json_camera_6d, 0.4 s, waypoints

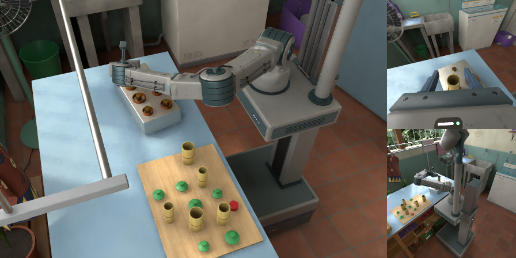R -261 -252 1449, -12 -31 94, 99 -10 9, 62. Base. Camera 1896, 0 -67 -74
{"arm": {"position": [-0.261, -0.252, 1.449], "rotation": [-0.069, -0.946, -0.318, 0.991, -0.102, 0.088], "gripper": 0.062}, "base": [0.000, 0.000, 0.000]}

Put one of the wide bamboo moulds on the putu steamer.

{"arm": {"position": [-0.214, -0.200, 1.395], "rotation": [-0.399, -0.907, -0.135, 0.830, -0.420, 0.368], "gripper": 0.062}, "base": [0.000, 0.000, 0.000]}
